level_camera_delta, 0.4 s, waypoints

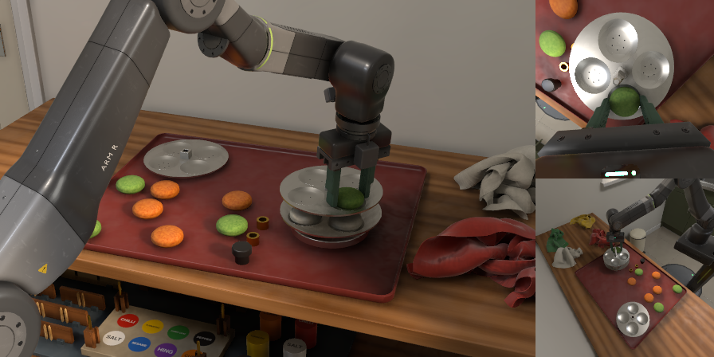R 130 600 1071, -5 99 9, 89 0 46, 53. Base. Camera 702, 0 47 88, 100 1 0

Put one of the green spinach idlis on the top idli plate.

R500500500500500500510 B500500500
